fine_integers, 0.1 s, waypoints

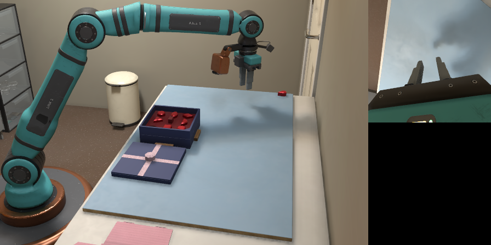R 817 392 98, 0 0 -100, 73 -68 0, 33. Base. Camera 1129 -1039 695, -32 83 -46, 93 36 -1
81674,39163,9818,28791,12503,-71,3295,0,0,0

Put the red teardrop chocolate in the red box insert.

90049,48744,7766,28826,12525,18,3295,-2,26,0
